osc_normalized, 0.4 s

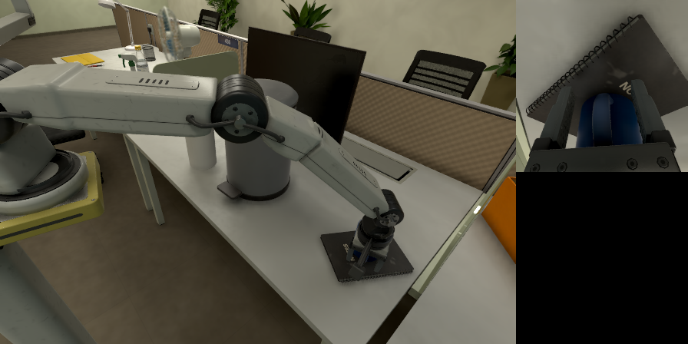R 668 -222 41, 8 5 -100, -58 82 -1, 54. Camera 256 -460 606, 37 71 -60, 89 -46 1

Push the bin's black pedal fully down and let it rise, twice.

[-0.048, -0.033, 0.046, 0.000, 0.000, 0.000, -0.61]
